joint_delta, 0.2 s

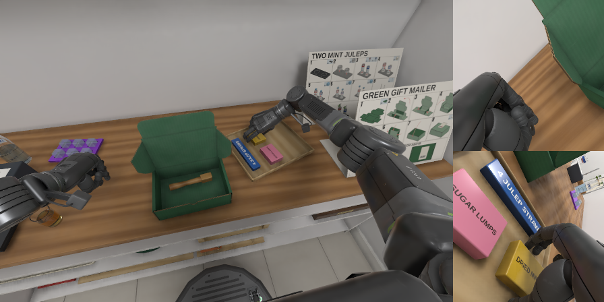R joints 67 33 -67 40 116 -74 -121, 603 -256 823, 34 16 -92, -29 95 6, 73, tips 15 3 125, 24 90 125, 6 91 126, -10 40 66, -22 39 60. L joints 45 78 -57 135 34 -50 56, 422 252 940, 25 -7 -97, -93 25 -26, 0, tips 21 -44 80, 18 -48 124, 6 -44 74, -10 -40 66, -22 -39 60. Torso joints 298. Base. Head -12 48. Camera 87 -16 1384, 63 -14 -77, -21 -98 1

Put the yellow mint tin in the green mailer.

R498499500497499502497499t500500500i500500500m500500500r500500500l501501499 Lt500500500i499499500m500500500r500500500l500500500 B500500500
